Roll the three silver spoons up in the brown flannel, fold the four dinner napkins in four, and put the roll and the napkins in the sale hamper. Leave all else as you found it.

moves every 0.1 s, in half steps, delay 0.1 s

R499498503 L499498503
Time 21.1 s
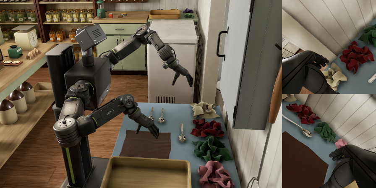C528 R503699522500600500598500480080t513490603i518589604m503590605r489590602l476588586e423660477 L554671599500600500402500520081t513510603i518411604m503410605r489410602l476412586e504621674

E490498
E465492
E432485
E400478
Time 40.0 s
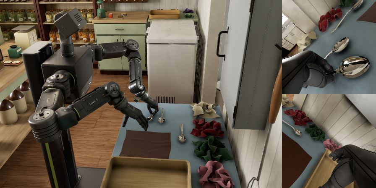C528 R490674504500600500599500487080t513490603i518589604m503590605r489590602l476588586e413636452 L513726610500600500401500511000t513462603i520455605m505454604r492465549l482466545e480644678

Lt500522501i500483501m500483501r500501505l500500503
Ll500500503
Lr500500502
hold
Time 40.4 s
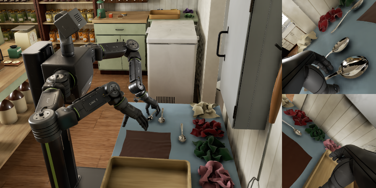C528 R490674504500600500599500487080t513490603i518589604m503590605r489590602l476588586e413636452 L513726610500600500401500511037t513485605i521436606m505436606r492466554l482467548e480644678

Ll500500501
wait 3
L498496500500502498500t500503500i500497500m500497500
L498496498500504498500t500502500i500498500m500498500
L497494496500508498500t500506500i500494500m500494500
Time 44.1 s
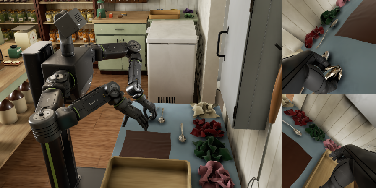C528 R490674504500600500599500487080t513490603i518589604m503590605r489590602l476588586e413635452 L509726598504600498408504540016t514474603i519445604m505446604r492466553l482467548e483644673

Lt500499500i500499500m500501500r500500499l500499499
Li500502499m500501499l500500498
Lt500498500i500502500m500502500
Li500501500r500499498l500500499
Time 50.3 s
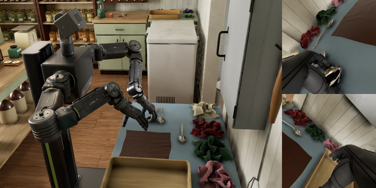C528 R490674504500600500599500487080t513490603i518589604m503590605r489590602l476588586e413636452 L507726597499600500409499542047t513490605i520431605m506432605r492466555l482467550e484643672

hold
Lt500497500i500503500m500503500
Lt500495500i500505500m500505500
Lt500495500i500505500
L498500500t500495500i500505500m500505500
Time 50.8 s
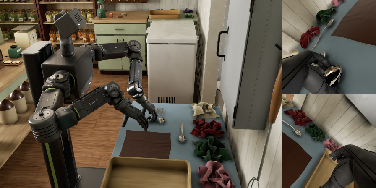C528 R490674503500600500599500487080t513490603i518589604m503590605r489590602l476588586e413636452 L507726597499600500409499542042t513488605i520434605m506434605r492466555l482467550e484643672

Lt500496500i500505500m500505500
Lt500496500i500504500m500505500
Lt500499500i500501500m500501500
Lt500495499i500502500m500502500
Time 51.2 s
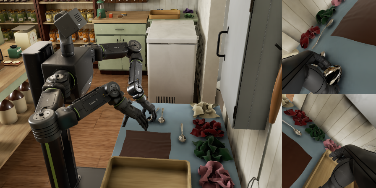C528 R490674504500600500599500487080t513490603i518589604m503590605r489590602l476588586e413636452 L507726597499600500409499542033t513484605i520439605m506439605r492466555l482467550e484643672

Lt500491498i500504499m500503499r500500498l500500498
Ll501500498
Lt500493499i500505499m499505499r500500497
Lt500495500l501500498
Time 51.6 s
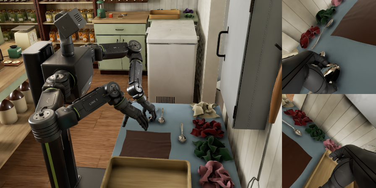C528 R490674504500600500599500487080t513490603i518589604m503590605r489590602l476588586e413636452 L507727597499600500409499542022t513477603i520442604m506441604r492466554l482467548e484643672

Lm500503500r500500498
Lt500499500m500500501r500500498l500500498
Lt500502501i500499501m500499501r500500498l500500498
Lt500503501i500498501m500498501r500499499l500499499
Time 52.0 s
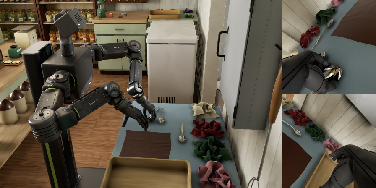C528 R490674504500600500599500487080t513490603i518589604m503590605r489590602l476588586e413636452 L507726597499600500409499542017t513474603i520444604m505444605r492467551l483467546e484643672

Lt500504501m500498500
Lt500507500i500497500m500497500r500500503l500501503
Lt500507500l500501503
Lt500506500
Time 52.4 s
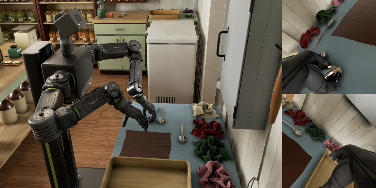C528 R490674504500600500599500487080t513490603i518589604m503590605r489590602l476588586e413636452 L507726597499600500409499542025t513479604i520442605m505441605r492466552l482467547e484643672

L500498500500500502500t500497500i500503500m500503500r499500503l500500503
L502498500503500510500m500504500l500500502
L504498497508500517500
L508498497511500523500t500496500i500504500m500503500e514480480
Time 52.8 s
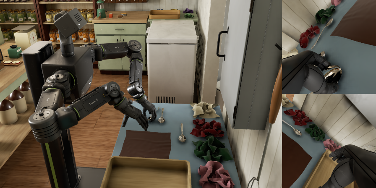C528 R490674504500600500599500487080t513490603i518589604m503590605r489590602l476588586e413636452 L507726596497600501409497542023t513479604i520443605m505444605r491467555l482467550e485643671

L508498497513500524500t500497500m500504500e513486478
L508500497514500526500t500497500i500503500
L508500497514500526500t500497500i500504500m500504500
L508500497512500529500t500497500
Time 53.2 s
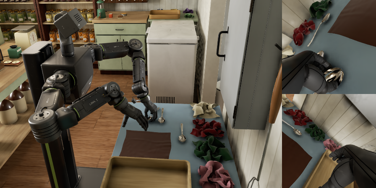C528 R490674503500600500599500487080t513490603i518589604m503590605r489590602l476588586e413636452 L508726596484598508411482542015t513475604i520447605m505447605r491466555l482467550e487640668

L508500497512500529500t500497500i500503500m500503500
L508500497512500529500i500500501m501500500
L508500497514500526500t500496499i500500501m500502499r500500499
L508500497514500526500t501489497i499503499m500505498r500500498l500500498
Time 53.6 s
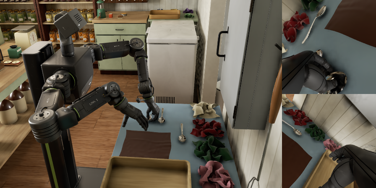C528 R490674503500600500599500487080t513490603i518589604m503590605r489590602l476588586e413636452 L509726596469594514415466540009t513472604i520452605m505450605r491466555l482467550e489637663

L508500497511500525500t502483493i499506497m499509496r500500497l501500498
Lt502483493i499507497m499509496
Lt501488495r500500498l501500498
Li499506498r500500498
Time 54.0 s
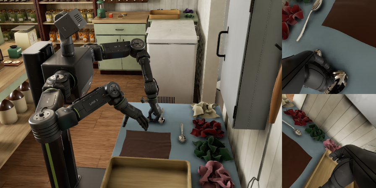C528 R490674503500600500599501487080t513490603i518589604m503590605r489590602l476588586e413636452 L510726595458589519420454538000t514464602i519454604m504455603r491467553l482467548e491636658

Li499507498m500506498r500500498l500500498
Lt501488495r500500498l500500498
Lm500507497r500500498
hold
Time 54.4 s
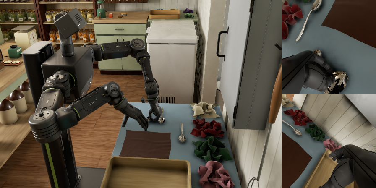C528 R490674503500600500599500487080t513490603i518589604m503590605r489590602l476588586e413636452 L510726595458588519420453538000t514464602i519454604m504455604r492467550l482467546e491636658

Lt501487494i499508497r500499498l500499498
hold
hold
L498492500
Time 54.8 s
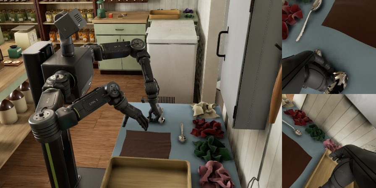C528 R490674503500600500599500487080t513490603i518589604m503590605r489590602l476588586e413636452 L510726595458588519420453538000t514464602i520455604m504455604r492466548l482466544e491636658

L498488500m500508496r500499499l500499499
L498480498
L498476498e501484496
L497472496
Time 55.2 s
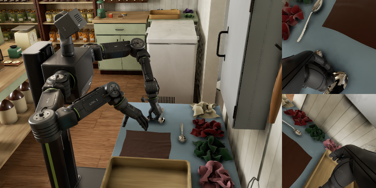C528 R490674503500600500599500487080t513490603i518589604m503590605r489590602l476588586e413636452 L510724595458589519420454538000t514464602i520455604m504456604r492465547l482465543e491636658

L497472492
L494472485i498508497r500499499
L491472475500496500500
L485472462500492500500
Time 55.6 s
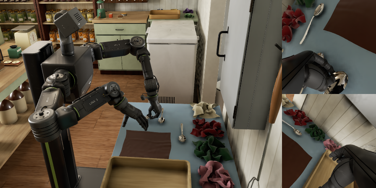C528 R490674504500600500599500487080t513490603i518589604m503590605r489590602l476588586e413635452 L510720593458589519420453537000t514465602i520455604m504456604r492465547l482465543e491633658

L482474452502490502500
L481478450502490502500
L484480454500490500500
L488488469500492500500
